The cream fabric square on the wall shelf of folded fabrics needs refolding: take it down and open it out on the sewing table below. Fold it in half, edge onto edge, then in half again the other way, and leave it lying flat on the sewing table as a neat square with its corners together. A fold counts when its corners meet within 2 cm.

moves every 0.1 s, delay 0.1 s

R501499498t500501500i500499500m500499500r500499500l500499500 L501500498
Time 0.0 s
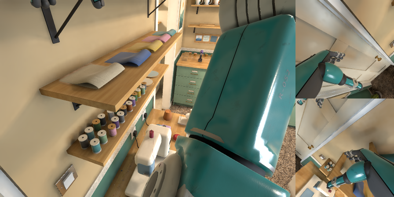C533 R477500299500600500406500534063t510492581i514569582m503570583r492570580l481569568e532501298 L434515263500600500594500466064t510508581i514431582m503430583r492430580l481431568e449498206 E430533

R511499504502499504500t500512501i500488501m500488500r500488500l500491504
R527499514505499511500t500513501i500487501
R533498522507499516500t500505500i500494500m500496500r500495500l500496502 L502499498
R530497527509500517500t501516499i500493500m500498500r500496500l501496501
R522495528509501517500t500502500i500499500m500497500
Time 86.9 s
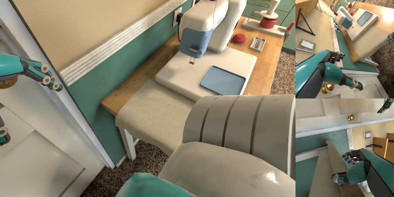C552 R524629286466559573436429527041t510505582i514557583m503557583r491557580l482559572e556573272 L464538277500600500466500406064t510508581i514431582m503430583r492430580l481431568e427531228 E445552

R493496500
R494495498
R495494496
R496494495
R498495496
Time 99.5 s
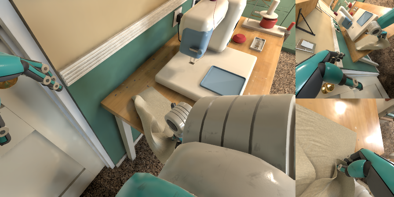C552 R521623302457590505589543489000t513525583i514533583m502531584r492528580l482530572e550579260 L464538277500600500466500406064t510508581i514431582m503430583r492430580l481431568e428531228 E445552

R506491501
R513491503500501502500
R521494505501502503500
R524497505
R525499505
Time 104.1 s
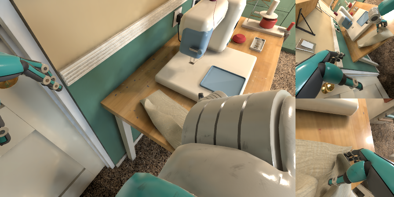C552 R541619309456590507589544488061t510497582i514564583m503571582r492566580l481565569e558572259 L464538277500600500466500406064t510508581i514431582m503430583r492430580l481431568e428531228 E445552

R500499499m501499501
Rm500498501
R500498499m500497501
R501492498m500496500
R503485498500499500500m500496500
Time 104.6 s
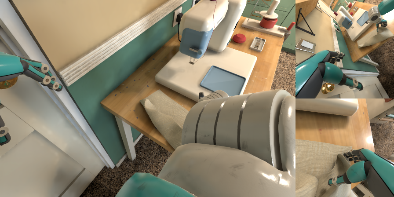C552 R541618308455589507588545488060t510497582i514565583m503569584r492566580l481565569e558572258 L464538277500600500466500406064t510508581i514431582m503430583r492430580l481431568e427531228 E445552

R503480498500496497500m499497499
R502478499500493494500
R502482503500490491500
R501488506501487489500
R500495508502485489500
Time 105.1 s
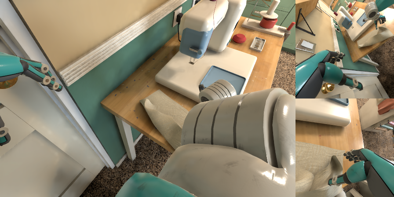C552 R542608309464593502593536498058t510497582i514565583m502565583r492566580l481565569e561569260 L464538277500600500466500406064t510508581i514431582m503430583r492430580l481431568e427531228 E445552

R500499509503484489500
R500501510503484489500
R500501510503484489500e505492516
R500501510504484489500
R500501509504484489500
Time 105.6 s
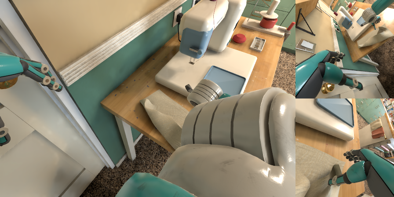C552 R543608315484599499595516527058t510497582i514565583m502565583r492566580l481565569e564565268 L464538277500600500466500406064t510508581i514431582m503430583r492430580l481431568e427531228 E445552

R500500509503485489500
R500500509503485489500
R500501510503485490500
R500501508503486491500
R500500504502492494500
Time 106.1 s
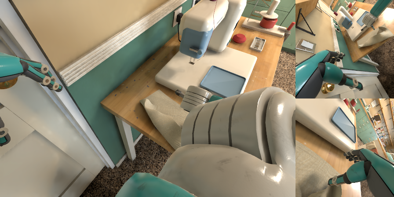C552 R543609320503600503584496553058t510497582i514565583m502565583r492566580l481565569e565562274 L464538277500600500466500406064t510508581i514431582m503430583r492430580l481431568e427531228 E445552

R500499500501497498500
R500499499
hold
R500502499501501499500t500495499i500505499m500505500r500504500l500503498
R500509499502503497500
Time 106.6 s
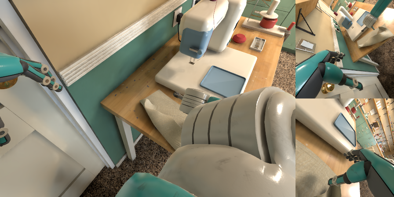C552 R543609321506600505581492557059t510497582i514565583m502565583r492566580l481566569e565562275 L464538277500600500466500406064t510508581i514431582m503430583r492430580l481431568e427531228 E445552

R499516499503505495500
R499517498503505495500e490511507
R500516498503504497500
R500513499
R500511499
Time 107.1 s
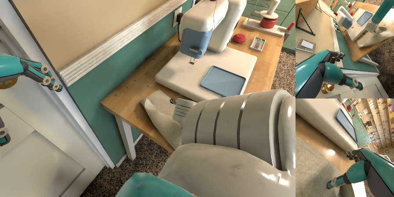C552 R543617321514599508585484551063t510492581i514570582m502570583r492570580l481568567e561566277 L464538277500600500466500406064t510508581i514431582m503430583r492430580l481431568e427531227 E445552

R500509499
R500508498
R497505497
R493501496
R492500495
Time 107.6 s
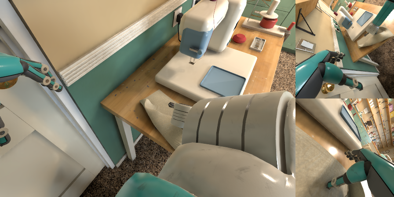C552 R542622321513599508585484551063t510492581i514570582m502570583r492570580l481568567e559569277 L464538277500600500466500406064t510508581i514431582m503430583r492430580l481431568e427531228 E445552

R491500495
R491499495
R492499495
R492500495500500499500
R493499495
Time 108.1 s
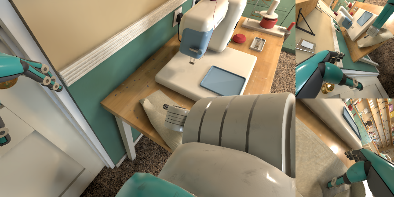C552 R537622319514599508585484551063t510492581i514570582m502570583r492570580l481568567e557571277 L464538277500600500466500406064t510508581i514431582m503430583r492430580l481431568e427531228 E445552

R495497497
R498494498
R500486499e505494504
R500479500
R495478503500503501500
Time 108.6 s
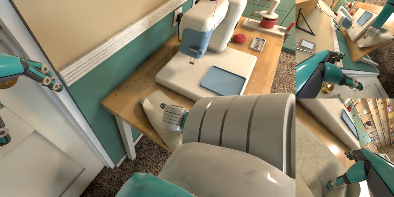C552 R536618318514599508584484551063t510492581i514570582m502570583r492570580l481568567e557571278 L464538277500600500466500406064t510508581i514431582m503430583r492430580l481431568e428531228 E445552

R489482506499505503500
R483490510499508504500
R476497514499509505500e480504527
R473500515498511505500e482486548
R472499518498513505500e478482550
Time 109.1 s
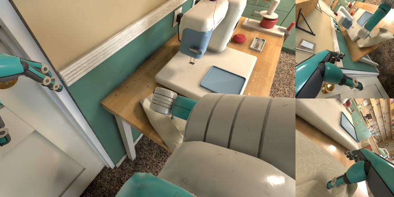C552 R526612324508600505591490541063t510492581i514570582m502570583r492570580l481568567e552572285 L464538277500600500466500406064t510508581i514431582m503430583r492430580l481431568e428531228 E445552

R470498520498515505500e469490538
R466499521498516507500e463498527
R469499519498514506500e465500519
R482498511499508504500
hold
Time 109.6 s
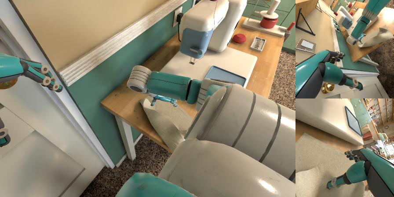C552 R512612333501600500598499518063t510492581i514570582m502570583r492570580l481568567e537567303 L464538276500600500466500406064t510508581i514431582m503430583r492430580l481431568e428531227 E445552

hold
hold
hold
R501507495500502500500
R502513492500504499500
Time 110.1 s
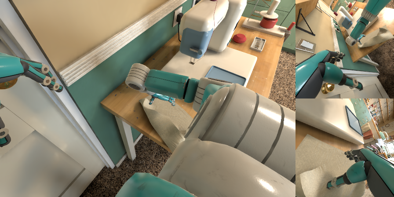C552 R510612334499600500599501515063t510492581i514570582m502570583r492570580l481568567e536567303 L465538276500600500466500406064t510508581i514431582m503430583r492430580l481431568e428531227 E445552

R503515491500505498500
R503515492500505499500
R502513495500503499500
R501510497501502499500
R501508498501502499500
